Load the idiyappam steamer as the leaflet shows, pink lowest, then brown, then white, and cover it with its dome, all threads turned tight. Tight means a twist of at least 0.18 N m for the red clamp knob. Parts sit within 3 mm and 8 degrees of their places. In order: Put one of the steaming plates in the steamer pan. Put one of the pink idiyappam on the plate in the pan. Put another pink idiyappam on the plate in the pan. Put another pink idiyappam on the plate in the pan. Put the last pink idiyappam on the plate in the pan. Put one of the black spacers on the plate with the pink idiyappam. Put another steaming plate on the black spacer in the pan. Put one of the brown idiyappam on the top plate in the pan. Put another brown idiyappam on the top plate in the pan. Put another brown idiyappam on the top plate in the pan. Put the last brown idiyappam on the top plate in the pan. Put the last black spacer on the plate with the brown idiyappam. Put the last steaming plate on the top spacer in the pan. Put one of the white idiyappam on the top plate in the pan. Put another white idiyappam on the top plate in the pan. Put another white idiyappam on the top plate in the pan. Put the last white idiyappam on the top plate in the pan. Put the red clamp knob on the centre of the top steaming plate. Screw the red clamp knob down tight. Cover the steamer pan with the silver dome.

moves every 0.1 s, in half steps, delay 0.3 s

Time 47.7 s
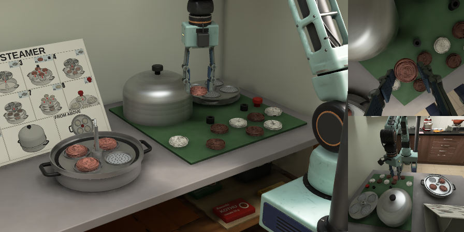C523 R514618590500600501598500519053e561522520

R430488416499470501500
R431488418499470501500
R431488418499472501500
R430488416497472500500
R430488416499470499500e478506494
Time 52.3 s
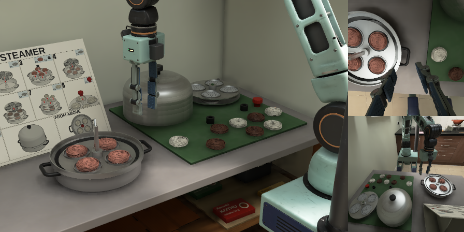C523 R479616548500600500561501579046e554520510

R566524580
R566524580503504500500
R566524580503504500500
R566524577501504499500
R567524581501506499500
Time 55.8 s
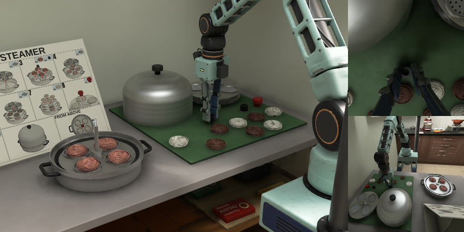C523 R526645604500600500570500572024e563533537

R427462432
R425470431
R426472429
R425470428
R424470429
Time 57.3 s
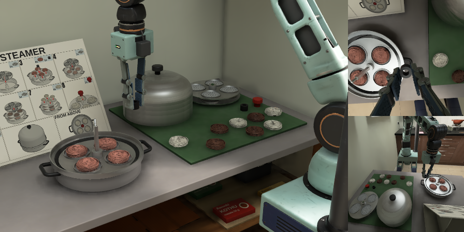C523 R470615552501600501570499571024e547525513

R437486441
R450492453499500501500
R473496473
R490498491
hold
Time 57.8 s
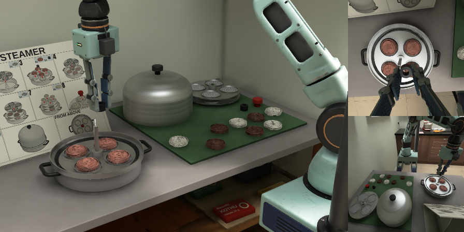C523 R452609536501600501570499571024e535531509

hold
R500514500
R501526499
R503528500
R501522501
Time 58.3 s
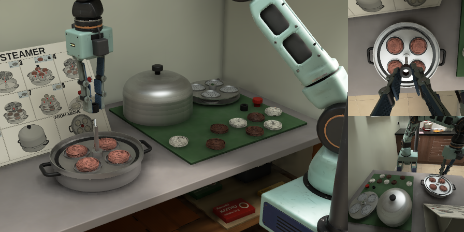C523 R448609533500600500570500571024e532532508

R500520500
R500520500
R500516500
R500512500
R500506500
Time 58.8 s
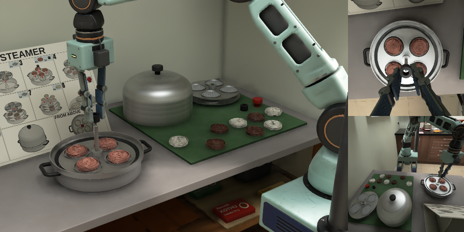C523 R448616532500600500570500571024e532533508

hold
hold
R500506500
R500516500
R501530501
R503542500
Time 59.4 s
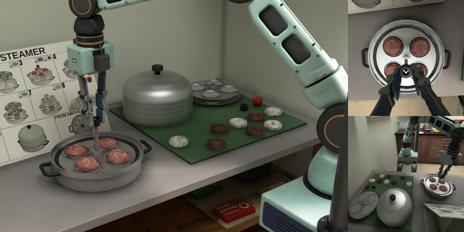C523 R448618532500600500570500571024e532533509

R500554500
R500556500
R500548500
R500532500
R500518500
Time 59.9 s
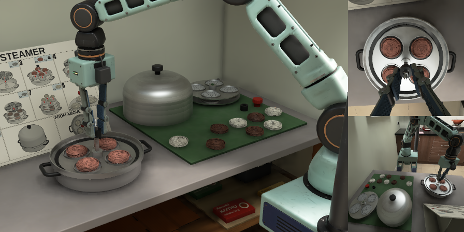C523 R449627532500600500570500571024e530534509

R500512500
R500506500
hold
hold
R500500500500500500520
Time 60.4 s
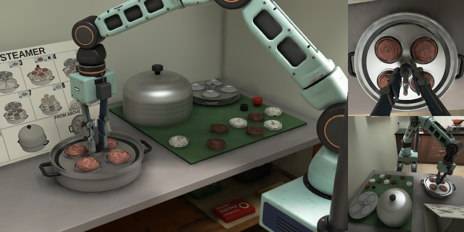C523 R449635532500600500570500571024e529536510

hold
hold
hold
hold
hold
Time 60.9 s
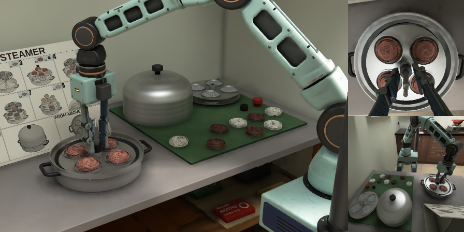C523 R449636532500600500570500572037e528536510

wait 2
R500474500
R500444500
R500416500
R502406504499500499503
R514410520500502500500
R528426541501502501500
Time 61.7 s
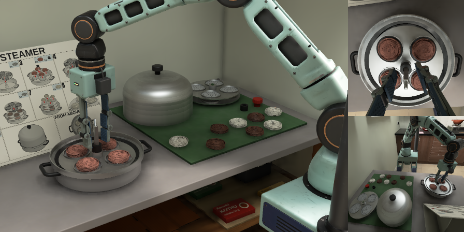C523 R449630532500600500570500572044e530535510

R544458565503502503500
R555488583503502503500
R561502588504504504500
R559504587506504502500
R559502587506504502500
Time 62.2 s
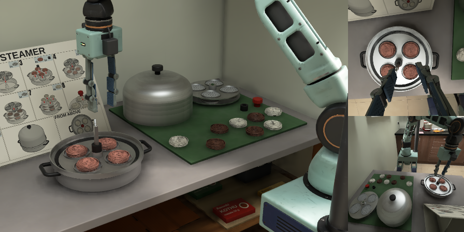C523 R454609541498600502571500571047e537529510

R559502590504504504500
R561502588504504504500
R559502587506502502500
R561504588506502502500
R561502588504504504500
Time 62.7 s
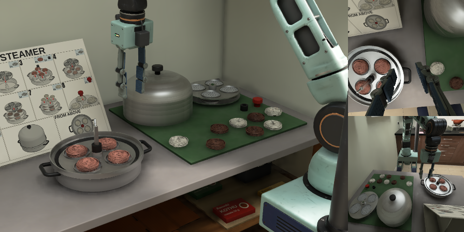C523 R469610562496600505573500568047e547525515

R561502588504504504500
R559502587507504504500
R561504588507504504500
R559502590504504504500
R559502587504504504500
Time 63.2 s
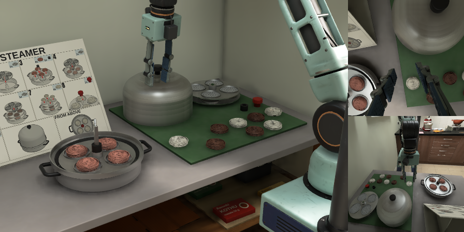C523 R486611586492599509575500566047e554525521

R559504587506504502500
R561504588507504504500
R559508587506504505500
R559510587506504505500
R559516590504504504500
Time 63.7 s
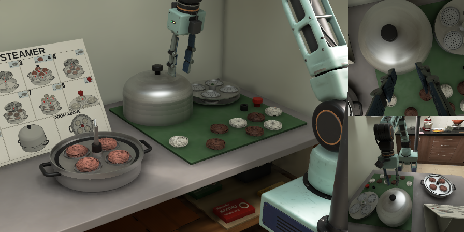C523 R504611613489598515577499563047e560528530

R559522587506502502500
R559526587507502504500
R557528583506504505500
R554534580506504505500
R544532568507504504500
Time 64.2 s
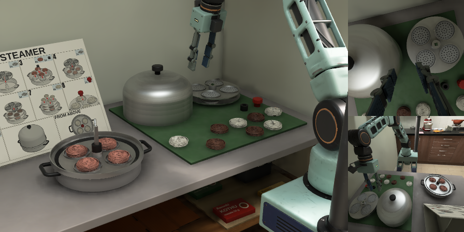C523 R520615636486597519579500561047e565537543

R536526553506504502500
R520514529
hold
hold
hold
